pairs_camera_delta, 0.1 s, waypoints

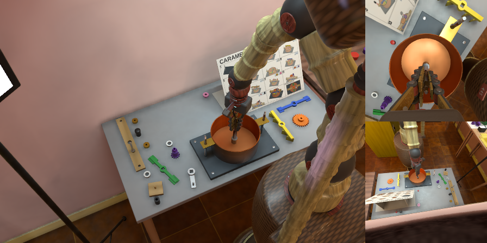R 217 17 1374, 7 60 79, 82 42 -39, 9. Camera 2067, -7 -61 -79

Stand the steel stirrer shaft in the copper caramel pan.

position x=+1 y=+5 z=+6 grip=-3
